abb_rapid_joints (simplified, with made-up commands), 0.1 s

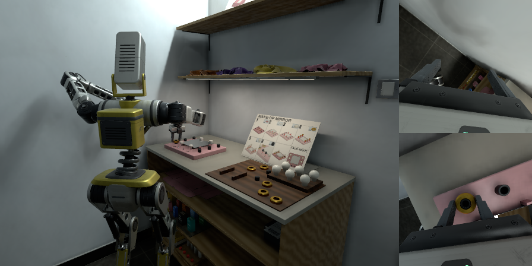R joints 75 15 -78 57 -107 72 1, 614 -73 57, 23 19 -95, 63 -78 0, 47. L joints 139 44 -144 122 -84 74 -48, 393 286 168, 12 32 -94, 94 -34 0, 110. Torso joints 384. Base. Camera -1018 -482 493, 96 14 -22, 14 -99 -1
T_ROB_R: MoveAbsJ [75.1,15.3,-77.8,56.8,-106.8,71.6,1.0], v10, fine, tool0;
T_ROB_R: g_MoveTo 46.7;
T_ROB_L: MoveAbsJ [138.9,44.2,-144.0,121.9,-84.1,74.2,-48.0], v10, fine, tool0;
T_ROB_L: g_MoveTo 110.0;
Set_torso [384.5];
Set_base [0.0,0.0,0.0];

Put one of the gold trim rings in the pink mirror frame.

T_ROB_R: MoveAbsJ [74.5,15.1,-78.0,56.2,-107.1,70.8,0.8], v60, fine, tool0;
T_ROB_R: g_MoveTo 36.7;
